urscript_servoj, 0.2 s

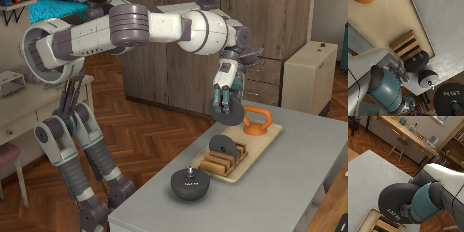R joints 136 11 -113 92 -79 107 -18, 689 6 275, 1 0 -100, 2 -100 0, 3, tips 22 49 151, 33 70 154, 9 73 155. L joints 108 71 -97 115 133 -49 111, 606 157 222, 1 -100 0, 1 0 100, 40, tips 21 -28 153, 30 -89 154, 6 -88 154. Torso joints 479. Base. Camera 1369 -1359 1004, -49 75 -45, 84 54 -3
servoj([2.3778, 0.1995, -1.9769, 1.6095, -1.3781, 1.8724, -0.3179]) # right
rq_move(249) # right
set_thumb([0.022, 0.049, 0.151]) # right
set_index([0.033, 0.070, 0.154]) # right
set_middle([0.009, 0.073, 0.155]) # right
servoj([1.8813, 1.2420, -1.6972, 1.9994, 2.3127, -0.8548, 1.9452]) # left
rq_move(168) # left
set_thumb([0.021, -0.028, 0.153]) # left
set_index([0.030, -0.089, 0.154]) # left
set_middle([0.006, -0.088, 0.154]) # left
set_torso([0.479])
set_base([0.000, 0.000, 0.0000])

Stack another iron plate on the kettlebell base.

servoj([2.5043, 0.2337, -2.0388, 1.7499, -1.2688, 1.8172, -0.2714]) # right
rq_move(255) # right
set_thumb([0.025, 0.075, 0.140]) # right
set_index([0.031, 0.056, 0.148]) # right
set_middle([0.007, 0.058, 0.147]) # right
servoj([1.9293, 1.2035, -1.6961, 2.0425, 2.2787, -0.8250, 2.0528]) # left
set_thumb([0.022, -0.028, 0.153]) # left
set_middle([0.006, -0.089, 0.154]) # left
set_base([0.000, 0.000, -0.0002])
